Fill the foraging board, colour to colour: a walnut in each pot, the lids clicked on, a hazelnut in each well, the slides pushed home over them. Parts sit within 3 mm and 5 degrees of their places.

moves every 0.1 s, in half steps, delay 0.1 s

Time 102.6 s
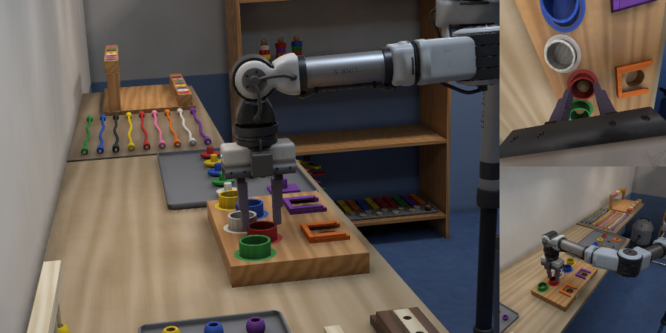C514 R503598568500600500599500515040e593537580

hold
hold
R499478510501512499500
R500460524501522499500
R498462557501528501500
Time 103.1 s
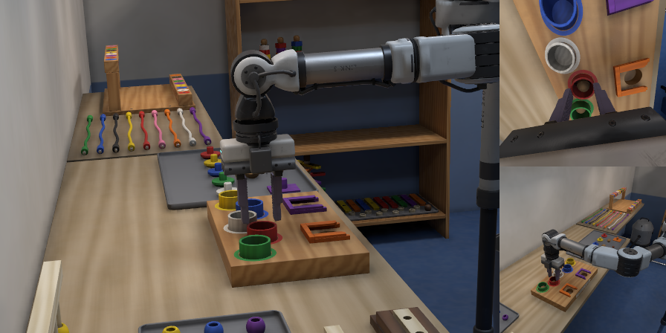C514 R503594570501600500600499507040e593535580

R498476587501530501500
R496490604500530500500
R497498606500530500500
R497500606500530500500
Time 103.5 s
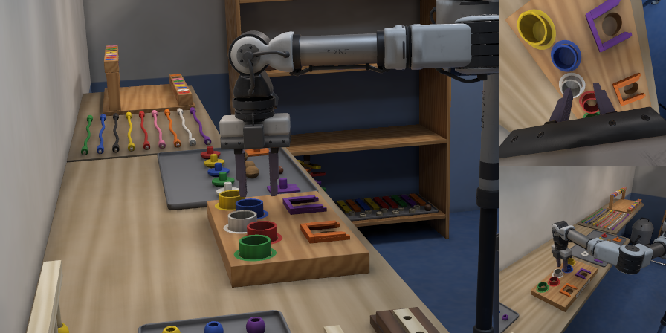C514 R503591591500600500599500485040e593532581

R498500605501530499500
R498500608501530499500e471506506
R498500608501530499500
R497502606500530500500
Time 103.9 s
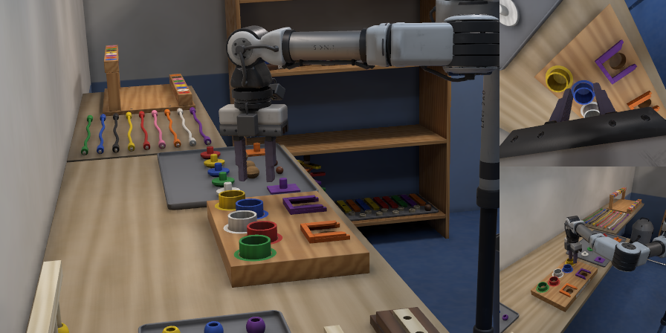C514 R503591613500600500593500464040e587533582

R497502606500530500500
R497504606501530501500
R497506606503530500500
R497510606501530499500
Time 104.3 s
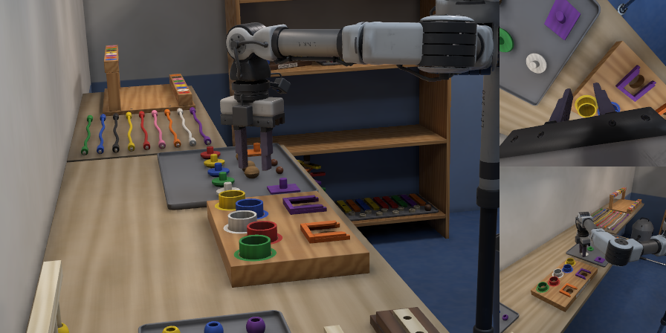C514 R502592636500600500583500444040e577532585

R497512606500530500500
R497512606500530500500
R498512605500530500500
R498512605500530500500
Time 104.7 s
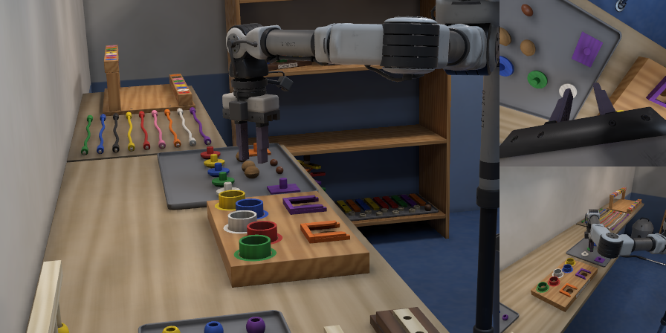C514 R502594658500600499569499427040e563533593

R498514605503530500500
R496516604503530500500
R496518595500530500500
R497524572500526500500
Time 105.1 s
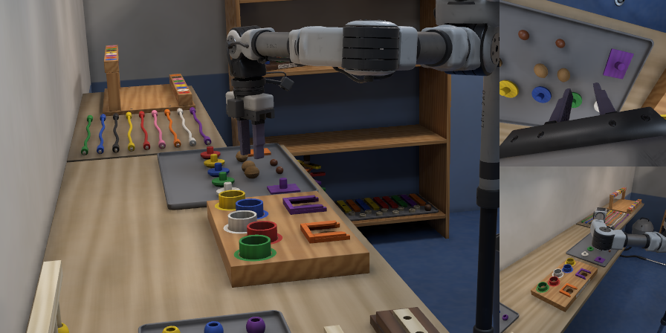C514 R501597680500600500551500414040e549535604

R499528547500522500500
R500518521
R500506506501504501500
hold
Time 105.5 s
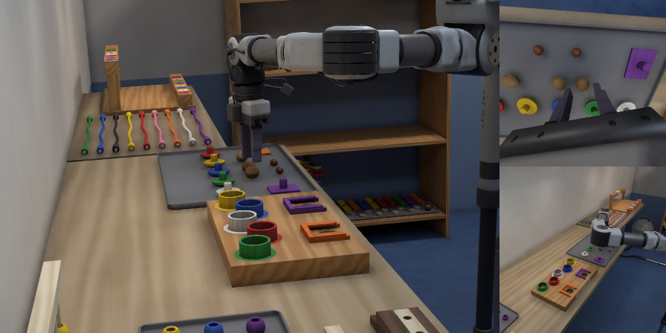C514 R501601686500600500542500409040e545537607

hold
hold
hold
R497520500500514500500
R496538502499526499500
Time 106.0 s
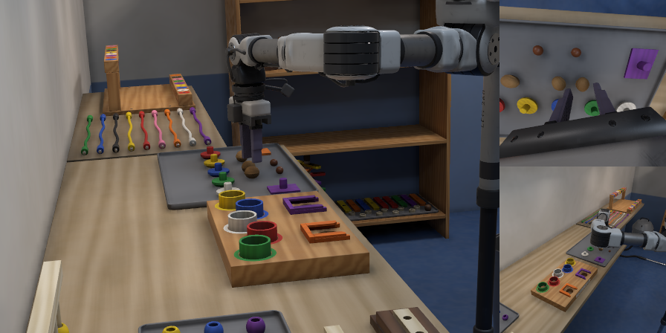C514 R501603686500600500538500408040e545537607

R497540500499520499500
R500526500
R500514500
hold
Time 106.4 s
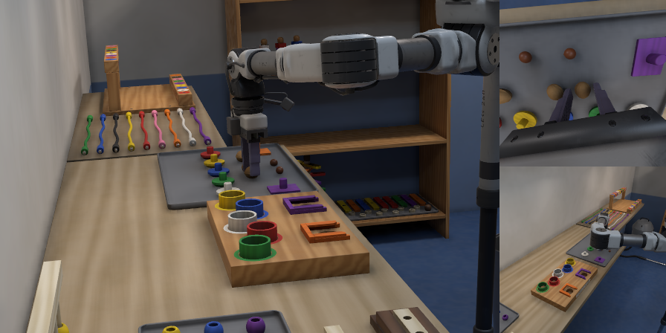C514 R500609686500600500530500405040e544540608

hold
hold
R500500500500500500480
hold
R500500500
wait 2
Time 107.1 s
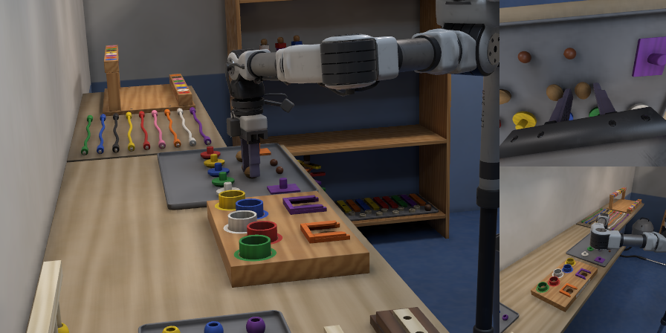C514 R500609686500600500530500405028e544540608

hold
hold
hold
R501486499500496500493
R501464496500490500504
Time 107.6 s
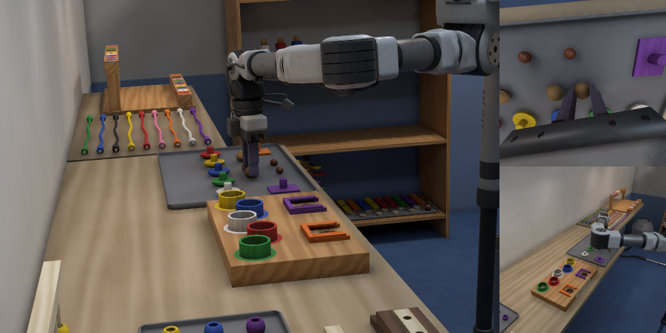C514 R500608686500600500531500405025e544540608

R498450475500480500500
R498452439500470500500e539482462
R496460411500464500500
R495474400500462500500
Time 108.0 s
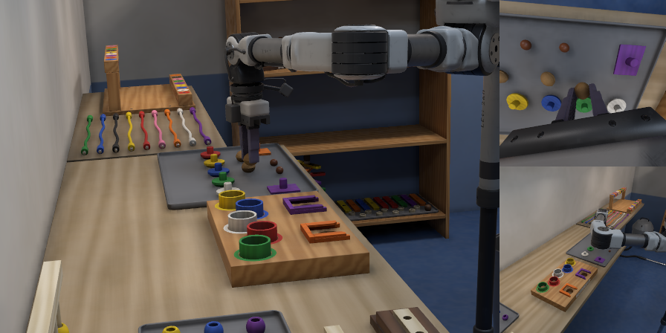C514 R500598675500600500549500413025e552536601

R497482398500462500500
R495486397500462500500
R495484397500462500500
R495484397500462500500
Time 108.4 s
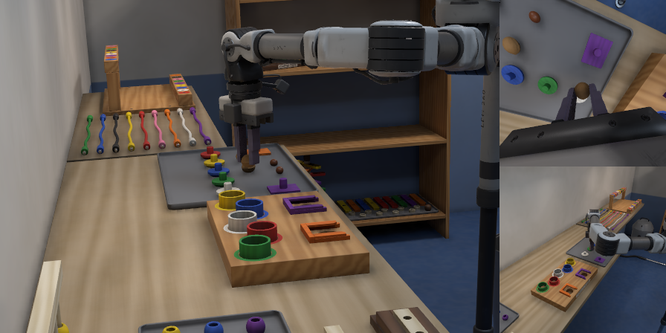C514 R499595653500600500571500430025e565534591

R497484398500464500500
R497486398500464500500
R496488395497462500500
R496490395497462500500
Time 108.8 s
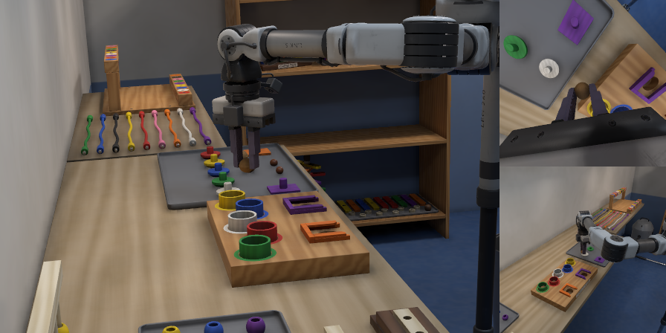C514 R498592631500600500588500452025e576532586

R495492397500462500500
R495496397500462500500
R496500395500462500500
R496500395499462501500
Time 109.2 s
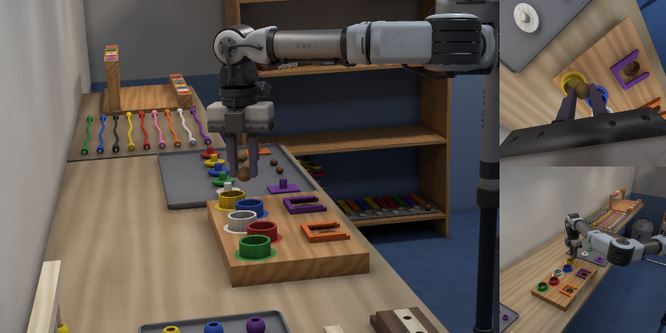C514 R497591609500600501598500479025e584532583

R497500398499464501500
R495500403499464499500
R496504414499464499500
R497508434499468501500
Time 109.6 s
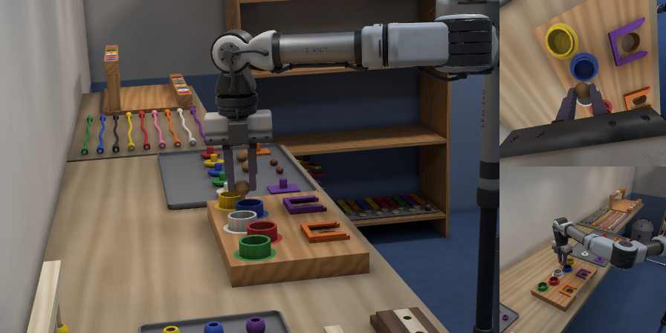C514 R496591589501600501600499505025e586532582

R499516459499478501500
R499526483
R498532496
R500528500
